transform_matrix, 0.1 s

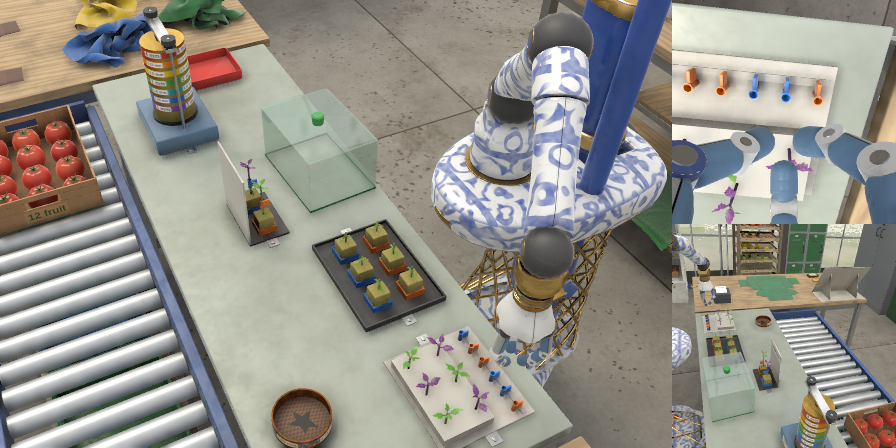R 337 420 127, 0 -1 -100, 41 91 -1, 15, tips 0 -16 147, 13 8 147, -13 8 147. Base. Camera 909 907 1105, -32 -64 -70, -90 44 0
matrix: -0.911 0.412 0.004 0.337 0.411 0.911 -0.012 0.420 -0.009 -0.009 -1.000 0.127; gripper: 0.015; thumb: 0.000 -0.016 0.147; index: 0.013 0.008 0.147; middle: -0.013 0.008 0.147
base: 0.000 0.000 0.000

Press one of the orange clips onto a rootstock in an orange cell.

matrix: -0.865 0.501 0.007 0.336 0.501 0.865 -0.005 0.453 -0.009 -0.001 -1.000 0.093; index: 0.014 0.008 0.147; middle: -0.014 0.008 0.147
